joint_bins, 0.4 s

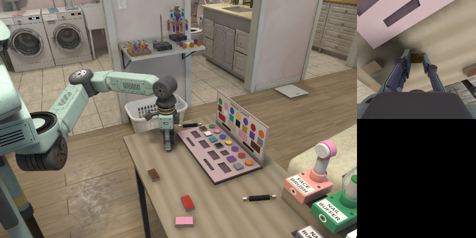R joints -54 100 80 116 76 94 157, 652 -37 866, 0 0 -100, -65 -76 0, 27. Torso joints 587. Base. Camera 202 -755 1492, 49 70 -52, 81 -59 -3

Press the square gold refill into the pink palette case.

137 138 118 114 116 136 119 30 128 128 128 128
